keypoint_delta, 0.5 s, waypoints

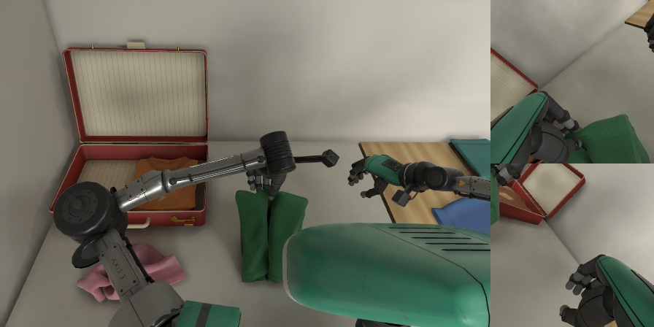R 310 651 686, -21 94 28, -57 -35 74, 24, tips 15 28 124, 21 67 126, 4 66 125, -13 67 122, -27 69 110. L 81 604 614, 0 100 0, 4 0 -100, 0, tips 12 -35 124, 22 -49 125, 4 -50 127, -13 -47 121, -28 -49 109. Base. Camera 769, 2 65 76, 100 -4 0

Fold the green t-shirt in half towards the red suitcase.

R500500500503502496498499503t500499500r500500500l500500500 L498536555501501501501501501t508462481i497522489m501515492r500500500 B500500500
